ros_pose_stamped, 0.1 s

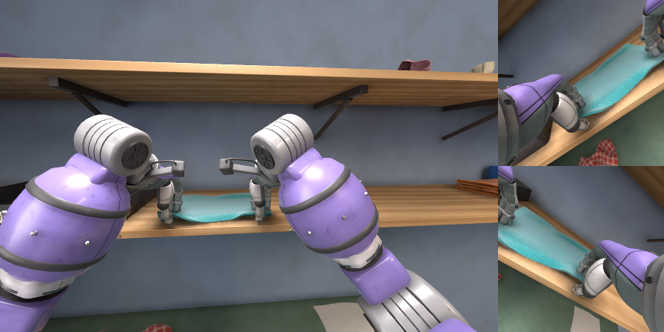R 536 -68 528, 28 0 -96, 96 -1 28, 26, tips 15 26 124, 21 67 125, 4 67 125, -13 67 122. L 541 128 527, 28 -1 -96, -96 6 -28, 26, tips 15 -26 124, 21 -68 125, 4 -68 125, -13 -67 122. Base. Head -5 8. Camera 97 -8 694, 99 -9 -14, -9 -100 0
right_pose: {position: {x: 0.5357, y: -0.0675, z: 0.5280}, orientation: {x: 0.705, y: 0.696, z: 0.099, w: 0.099}}
right_gripper: {position: 0.0257}
right_thumb: {thumb_x: 0.0146, thumb_y: 0.0264, thumb_z: 0.1245}
right_index: {index_x: 0.0210, index_y: 0.0671, index_z: 0.1252}
right_middle: {middle_x: 0.0043, middle_y: 0.0671, middle_z: 0.1253}
right_ring: {ring_x: -0.0127, ring_y: 0.0674, ring_z: 0.1217}
left_pose: {position: {x: 0.5409, y: 0.1276, z: 0.5271}, orientation: {x: -0.678, y: 0.721, z: -0.100, w: 0.102}}
left_gripper: {position: 0.0262}
left_thumb: {thumb_x: 0.0149, thumb_y: -0.0264, thumb_z: 0.1245}
left_index: {index_x: 0.0209, index_y: -0.0677, index_z: 0.1254}
left_middle: {middle_x: 0.0039, middle_y: -0.0676, middle_z: 0.1252}
left_ring: {ring_x: -0.0128, ring_y: -0.0675, ring_z: 0.1216}
base: {forward: 0.0000, left: 0.0000, turn_left: 0.000}
head: {pan: -0.088, tilt: 0.139}

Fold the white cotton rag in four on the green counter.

right_pose: {position: {x: 0.5204, y: -0.0672, z: 0.5290}, orientation: {x: 0.706, y: 0.696, z: 0.094, w: 0.093}}
right_gripper: {position: 0.0258}
right_thumb: {thumb_x: 0.0147, thumb_y: 0.0262, thumb_z: 0.1245}
right_index: {index_x: 0.0210, index_y: 0.0672, index_z: 0.1252}
right_middle: {middle_x: 0.0044, middle_y: 0.0672, middle_z: 0.1252}
right_ring: {ring_x: -0.0127, ring_y: 0.0675, ring_z: 0.1217}
left_pose: {position: {x: 0.5246, y: 0.1281, z: 0.5280}, orientation: {x: -0.679, y: 0.722, z: -0.093, w: 0.096}}
left_gripper: {position: 0.0265}
left_thumb: {thumb_x: 0.0150, thumb_y: -0.0259, thumb_z: 0.1244}
left_index: {index_x: 0.0209, index_y: -0.0676, index_z: 0.1253}
left_middle: {middle_x: 0.0039, middle_y: -0.0679, middle_z: 0.1252}
left_ring: {ring_x: -0.0128, ring_y: -0.0676, ring_z: 0.1216}
base: {forward: -0.0001, left: -0.0001, turn_left: 0.000}
